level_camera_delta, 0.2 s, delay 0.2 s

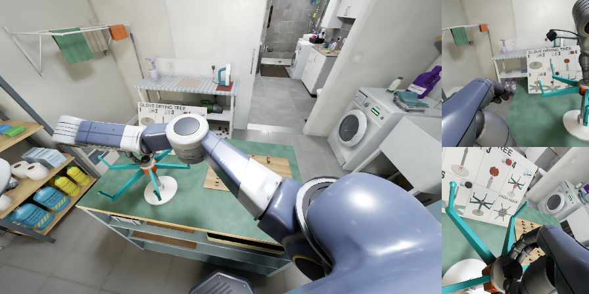R -301 433 395, 4 100 1, 62 -3 78, 29, tips 13 24 124, 24 67 125, 6 68 125, -10 43 56, -22 42 50. L -543 363 160, 43 80 42, 28 32 -90, 96, tips 15 12 123, 21 -106 124, 4 -106 125, -13 -107 122, -28 -104 102. Base. Camera 1531, 0 69 73, 100 0 0

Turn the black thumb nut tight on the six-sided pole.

R501501498499426499509t502496500i500506500m500505500r500498508l501498506 L500500500500500500500 B500500500
